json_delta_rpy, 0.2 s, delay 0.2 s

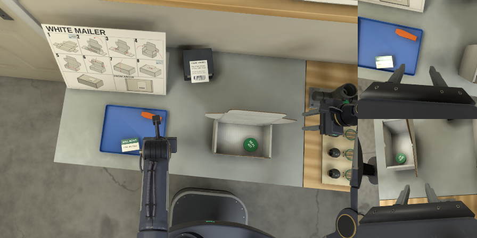R 597 -220 178, -3 35 -94, 100 0 -3, 40. L 486 282 121, 20 2 -98, 9 -100 0, 65. Base. Camera 427 214 1078, 15 1 -99, 9 -100 0

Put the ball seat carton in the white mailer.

{"left": {"position": {"x": -8.0, "y": 42.7, "z": -3.5}, "rotation": {"roll": 0.0, "pitch": -2.0, "yaw": 2.5}}}
